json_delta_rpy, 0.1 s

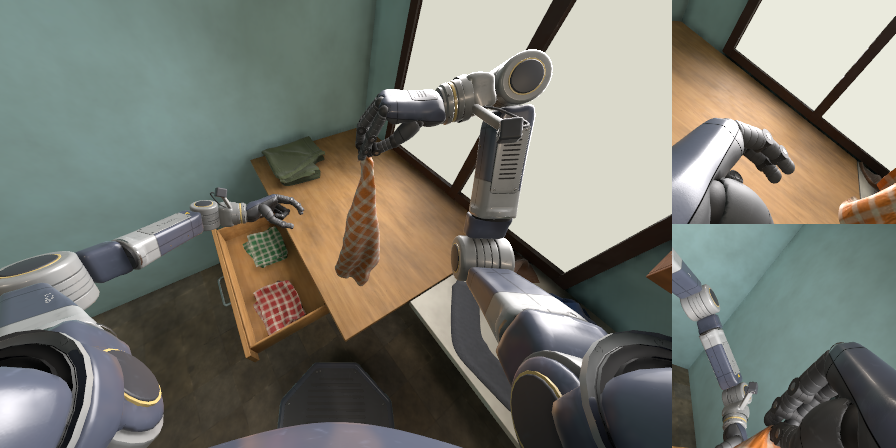R 460 -51 1268, 0 57 -82, -4 82 57, 0, tips 12 42 124, 22 49 125, 4 46 125, -13 47 122, -27 49 109. L 534 125 994, -33 -89 -32, -94 35 0, 46, tips 15 -16 124, 23 -77 125, 6 -78 126, -10 -40 66, -21 -39 60. Base. Head 0 52. Camera 110 1 1507, 61 0 -79, 0 -100 0

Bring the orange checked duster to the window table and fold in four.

{"right": {"position": {"x": -1.5, "y": 3.5, "z": -1.4}, "rotation": {"roll": -0.5, "pitch": 0.0, "yaw": 2.4}}, "left": {"position": {"x": 4.7, "y": -0.5, "z": -4.1}, "rotation": {"roll": 0.2, "pitch": -0.2, "yaw": -1.6}}}
